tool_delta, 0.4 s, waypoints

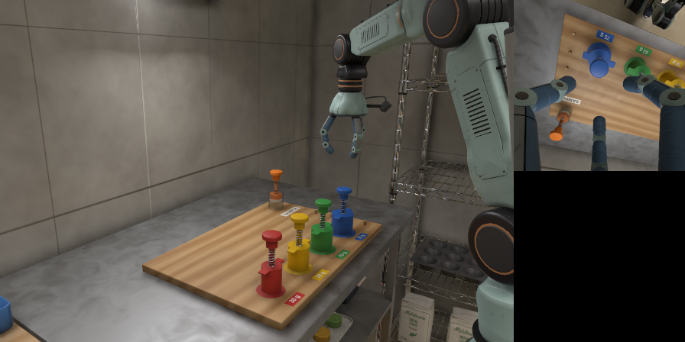R 235 222 1033, 0 100 -1, -72 0 -69, 64, tips 0 -40 147, 35 20 146, -34 20 146. Base. Camera 477, 0 26 97, 100 0 0

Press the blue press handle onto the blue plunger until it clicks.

done
